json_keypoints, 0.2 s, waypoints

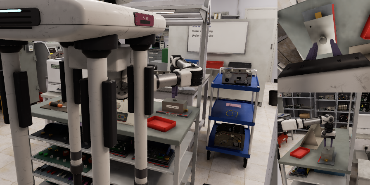R 806 -94 120, 0 -1 -100, -100 2 0, 42. Base. Camera -631 -473 514, 89 39 -25, 41 -91 1
{"arm": {"points": [805.7, -92.8, 239.8, 836.7, -94.2, 119.8, 774.8, -92.8, 119.8]}, "base": [0.0, 0.0, 0.000]}

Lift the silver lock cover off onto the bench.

{"arm": {"points": [806.5, -94.6, 233.8, 837.5, -96.1, 113.8, 775.6, -94.7, 113.8]}, "base": [-0.1, 0.4, 0.000]}
